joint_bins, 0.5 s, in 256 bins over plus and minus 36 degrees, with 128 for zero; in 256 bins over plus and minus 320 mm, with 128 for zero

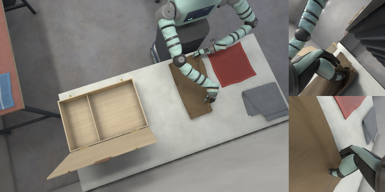R joints 82 19 -72 44 89 -68 -25, 658 -68 831, 27 -48 -83, 24 87 -43, 29, tips 12 19 104, 18 60 105, 4 60 105. L joints 37 47 -63 124 82 -33 -23, 292 -15 835, 0 -47 -88, 1 88 -47, 29, tips 12 -19 105, 18 -60 106, 4 -60 105. Torso joints 235. Base. Camera 743 -608 2243, -19 7 -98, 32 95 1

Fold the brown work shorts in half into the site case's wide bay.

132 156 122 196 111 134 199 109 128 127 128 128 129 128 128 129 128 124 167 138 152 141 134 130 109 128 129 128 128 127 128 128 127 128 128 128 128 128
